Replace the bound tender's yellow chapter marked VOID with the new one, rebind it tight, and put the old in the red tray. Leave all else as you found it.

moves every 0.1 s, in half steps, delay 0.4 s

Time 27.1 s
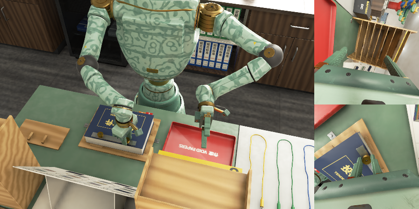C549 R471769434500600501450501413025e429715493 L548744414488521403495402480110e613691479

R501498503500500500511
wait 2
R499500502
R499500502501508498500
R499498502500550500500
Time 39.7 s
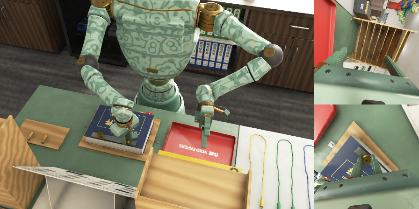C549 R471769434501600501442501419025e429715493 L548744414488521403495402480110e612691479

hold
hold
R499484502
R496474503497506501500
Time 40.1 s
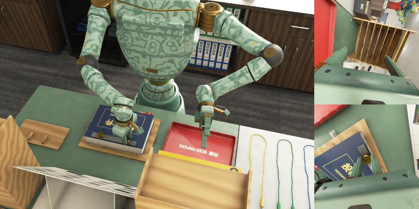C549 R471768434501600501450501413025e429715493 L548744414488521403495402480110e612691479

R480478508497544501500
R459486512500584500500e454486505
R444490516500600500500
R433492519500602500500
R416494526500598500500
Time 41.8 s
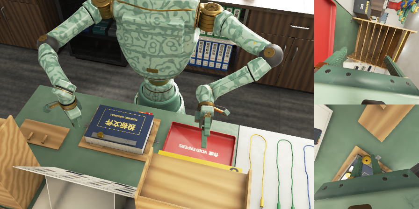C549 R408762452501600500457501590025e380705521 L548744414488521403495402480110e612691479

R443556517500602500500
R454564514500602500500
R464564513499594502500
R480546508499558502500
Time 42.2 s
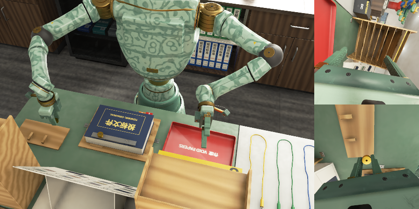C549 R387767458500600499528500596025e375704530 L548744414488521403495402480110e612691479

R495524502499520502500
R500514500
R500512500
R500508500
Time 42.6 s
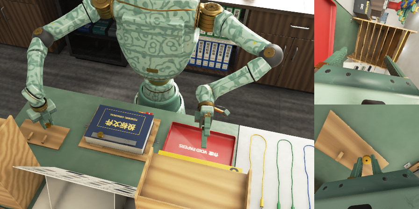C549 R377781461500600500585500553025e375708531 L548744414488521403495402480110e612691479

hold
hold
R502504501500500500511
hold
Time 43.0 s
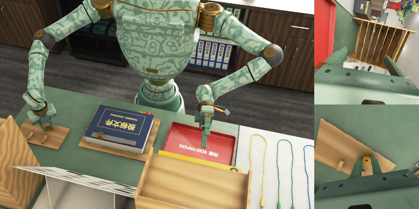C549 R377784461499600500587501550025e376709531 L548744414488521403495402480110e612691479

hold
hold
R502494501
R504468500500506500500
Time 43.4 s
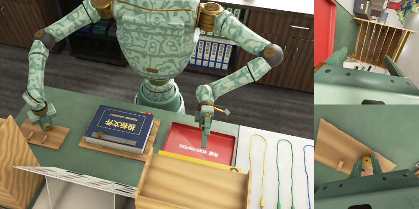C549 R377784461499600500587501550036e376709531 L548744414488521403495402480110e612691479

R511436497500518500506e487466502
R527414492500540500500e488456496
R545408488500564500507e494456490
R568424479500582500500
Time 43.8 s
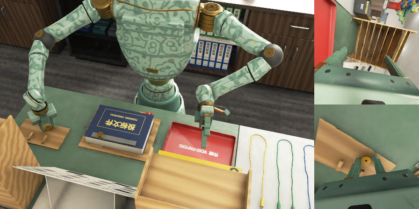C549 R378782461499600500588501548036e375708531 L548744414488521403495402480110e612691479

R587448473499592497500
R600472469499592497500
R605488468500590500500
R607496469500592500500
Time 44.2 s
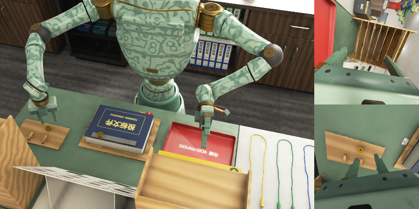C549 R387764458499600500600501506044e374699529 L548744414488521403495402480110e612691479

R607496469498592499500
R607496469498590499500
R607496469499590497500
R607496469499592497500
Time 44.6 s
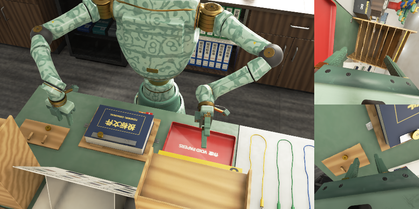C549 R410760451499600500580501440044e381696517 L548744414488521403495402480110e612691479

R599496471498584499500
R559496482498552499500
R519498494498518499500
R500498500
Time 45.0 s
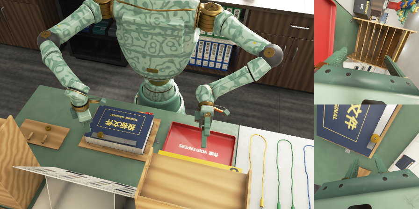C549 R434760444500600501522501403044e394693503 L548744414488521403495402480110e612691479

hold
R499504502500498500492
R499528502501494498500
R499550502501488498500
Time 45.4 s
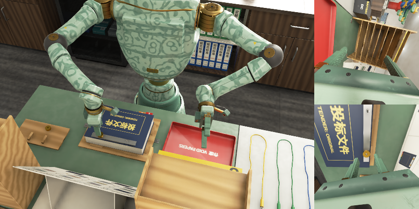C549 R442759442500600500499500400044e399692499 L548744414488521403495402480110e612691479

R499550502501490498500
R500534500
R502516501498500499500
hold
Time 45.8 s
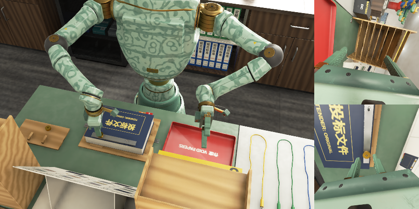C549 R442765442501600501504501400036e400696499 L548744414488521403495402480110e612691479

hold
R499500502500500500464
hold
hold
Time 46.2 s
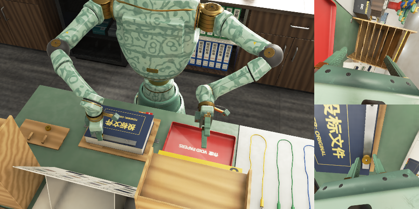C549 R442770442501600501505501400036e400699500 L548744414488521403495402480110e612691479

R502498501
hold
hold
R502498501500452500500
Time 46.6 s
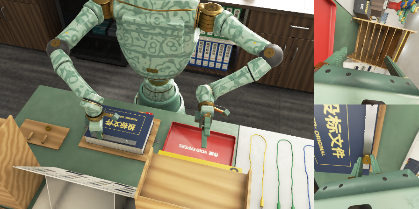C549 R441770442501600501505501400023e400699500 L548744414488521403495402480110e612691479

R502498501500404500500
R499498502498386499500
R499498502498384499500
R499498502498386499500
R500498500498386499500
R502498501498386499500
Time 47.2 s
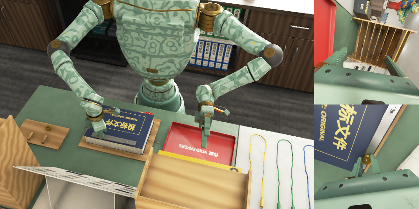C549 R442770442501600501559500419023e400701500 L548744414488521403495402480110e612691479

R502498501498386499500
R501498503498386499500
R501498503498386499500
R501498503500386500500
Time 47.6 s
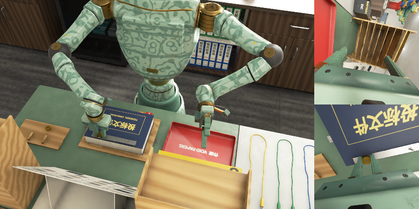C549 R442770442501600501600499492023e400705501 L548744414488521403495402480110e612691479

R501498503500386500500
R501498503500386500500
R501498503500386500500
R501498503499384497500
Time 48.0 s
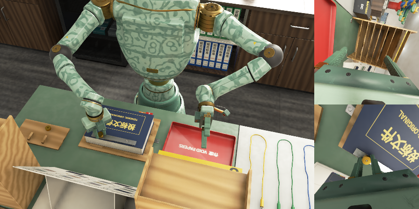C549 R442770442501600500570499571023e401708502 L548744414488521403495402480110e612691479

R501498503499386497500
R501498503498386499500
R501498503498386499500
R501498503498386499500
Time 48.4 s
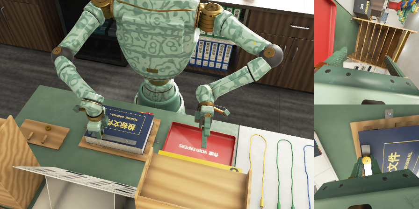C549 R441770442501600501491500600023e401711503 L548744414488521403495402480110e612691479

R501498503498386499500
R501498503498386499500
R501498503499386497500
R501498503499386497500
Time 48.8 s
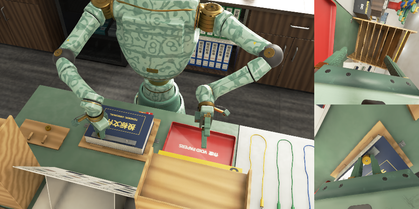C549 R441770442501600501418500558023e402714503 L548744414488521403495402480110e612691479

R501498503499386497500
R501498503501386498500
R503498504501394498500
R501498503501434498500
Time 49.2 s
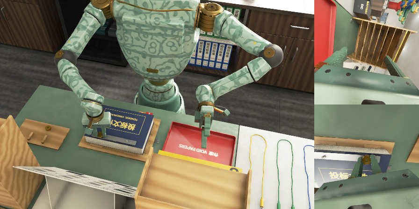C549 R441770442501600500403501475023e403716504 L548744414488521403495402480110e612691479

R501500503501476498500
hold
hold
R501500503501500498513
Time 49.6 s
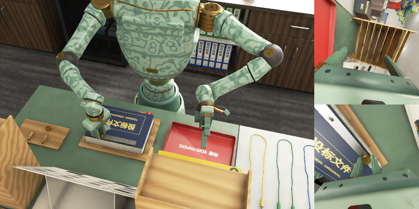C549 R441770442501600501443501418023e404718504 L548744414488521403495402480110e612691479

hold
R501498503
hold
R500498500500510500500
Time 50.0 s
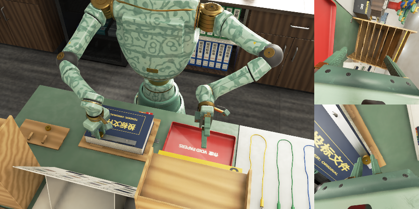C549 R442770442501600501445501416036e404718504 L548744414488521403495402480110e612691479

R500498500500550500500
R500498500500594500500
R499498502500612500500
R499500502502616501500
R500500500502618501500
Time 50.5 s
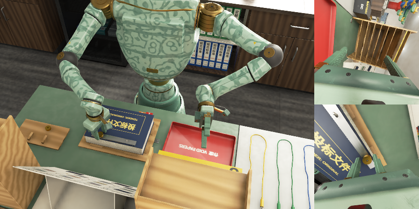C549 R442770442502600501438502421036e404718504 L548744414488521403495402480110e612691479

R500498500502616501500
R500498500502616501500
R499498502501616503500
R499498502499616502500
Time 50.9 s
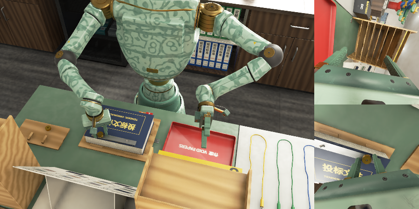C549 R442770442502600501400502495036e403715504 L548744414488521403495402480110e612691479

R502498501500616500500
R502500501501618498500
R500498500502618501500
R500498500502616501500
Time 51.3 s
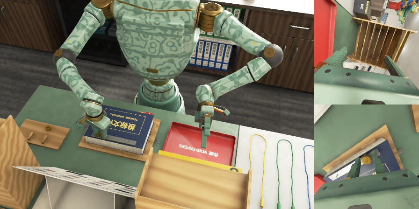C549 R442770442501600501433500574036e402713503 L548744414488521403495402480110e612691479

R500498500500616500500
R499498502500616500500
R499498502502616501500
R500498500502616501500
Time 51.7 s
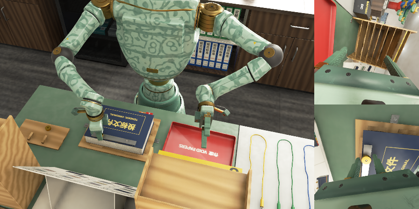C549 R442770442501600501517499599036e401710502 L548744414488521403495402480110e612691479

R502500501500616500500
R502498501500616500500e496478495
R499498502501616498500
R499498502501616498500
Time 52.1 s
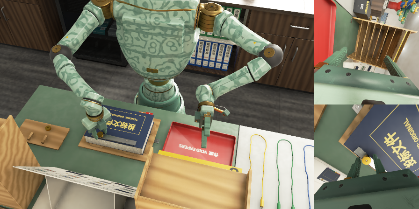C549 R441770442501600501587499549036e401707502 L548744414488521403495402480110e612691479

R500498500502616501500
R500498500502616501500
R500500500500616500500
R500498500500616500500
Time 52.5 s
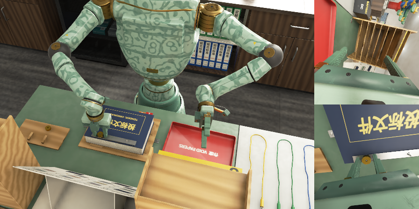C549 R442770442502600501593499463036e400702501 L548744414488521403495402480110e613691479

R499498502500608500464
R499498502500566500500
R502498501500522500500
R502498501500504500500
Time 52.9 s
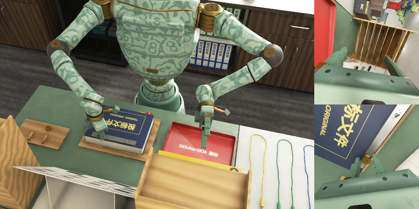C549 R442770442501600501529500404036e400699500 L548744414488521403495402480110e613691479

R502498501500492500500
R502498501500450500500
R499498502500406500500
R499500502498388499500
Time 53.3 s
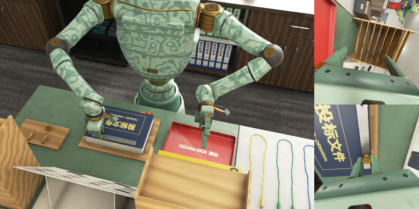C549 R441770442501600501489501401024e400697499 L548744414488521403495402480110e613691479

R499500502498384499500
R499500502500382500500
R499500502500382500500
R499500502498384499500
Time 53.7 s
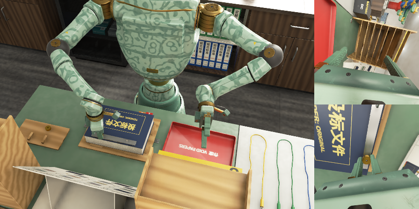C549 R442770442501600501536500407023e400700500 L548744414488521403495402480110e613691479

R499500502498382499500
R499500502498382499500
R499500502498384499500
R501500503500384500500
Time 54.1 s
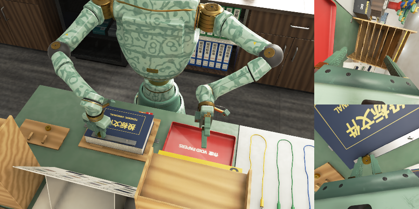C549 R442770442501600501595499470023e400704501 L548744414488521403495402480110e613691479

R501500503500382500500
R501500503500382500500
R501500503500384500500
R501500503501384498500
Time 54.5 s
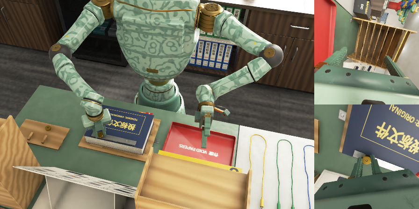C549 R441770442501600500583499555023e400707502 L548744414488521403495402480110e613691479

R501500503501384498500
R501500503498384499500
R503500504498382499500
R503500504501382498500
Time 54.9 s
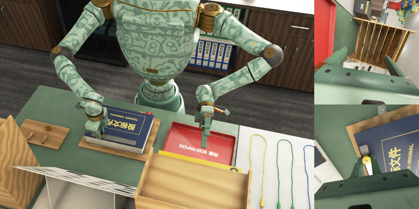C549 R441769442501600501509499600023e401710502 L548744414488521403495402480110e613691479

R503500504501384498500
R502500505499384497500
R502500505499382497500
R502500505499384497500
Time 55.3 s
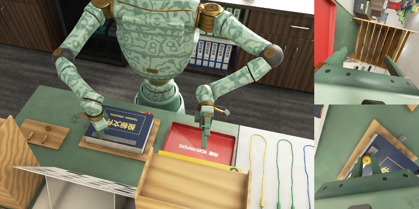C549 R441769442501600501428500570023e402713503 L548744414488521403495402480110e613691479

R500500504499384497500
R501500503501382498500
R501500503501392498500
R501500503501434498500
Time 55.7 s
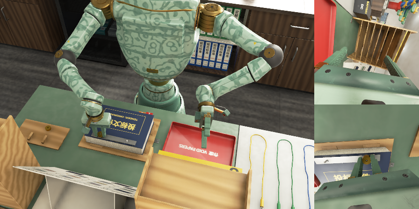C549 R441769442501600500401501487023e403716504 L548744414488521403495402480110e613691479

R500500504501478498500
hold
R500500504500500500500
hold
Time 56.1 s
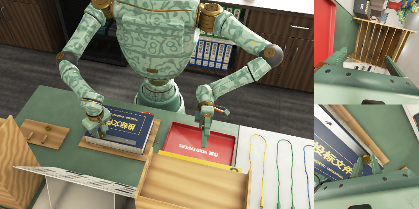C549 R442769442501600500441501419023e404718504 L548744414488521403495402480110e613691479

hold
R501500503501500498513
hold
hold
hold
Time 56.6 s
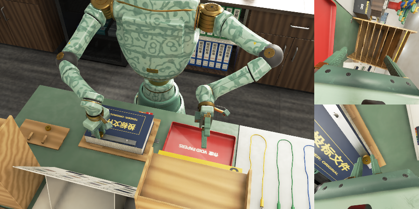C549 R442769442501600500445501417023e404718504 L548744414488521403495402480110e613691479

R499498502500510500500
R499498502502550501500
R500498500502594501500
R503498499499614502500
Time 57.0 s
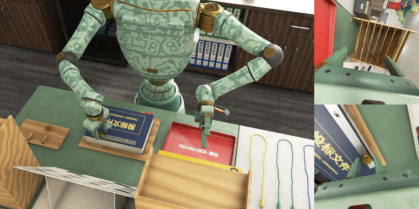C549 R442769442502600501445502416036e404719504 L548744414488521403495402480110e613691479

R500500500499616502500
R499500502500616500500
R499498502502616501500
R500498500502618501500
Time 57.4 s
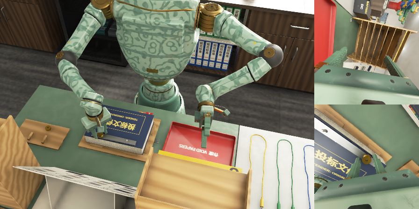C549 R442769442501600501407502462036e403717504 L548744414488521403495402480110e613691479

R500498500500616500500
R500498500500616500500
R500500500500618500500
R500500500502616501500
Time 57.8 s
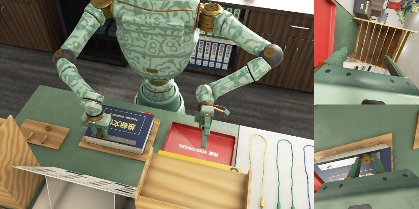C549 R442769442501600501412501548036e402714503 L548744414488521403495402480110e613691479

R499498502502616501500
R502498501500616500500
R502498501500616500500
R499498502502616501500
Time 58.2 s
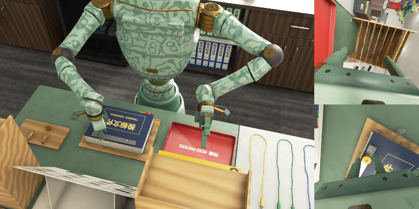C549 R441770442501600501483500598036e401711503 L548744414488521403495402480110e613691479

R499498502502616501500
R500498500500618500500
R500500500500616500500
R500498500500616500500
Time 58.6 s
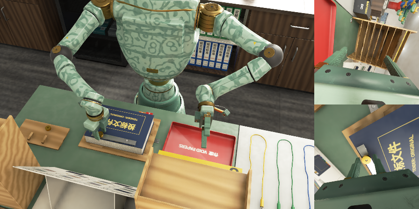C549 R441769442501600501566499575036e401708502 L548744414488521403495402480110e613691479

R502498501501616498500
R502498501501616498500
R499500502502616501500
R499500502502618501500
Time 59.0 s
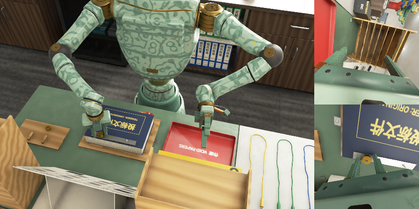C549 R441770442501600501600499496036e400705501 L548744414488521403495402480110e613691479

R500498500500618500500e500476496
R500498500500616500500
R500498500500606500464
R499498502500566500500
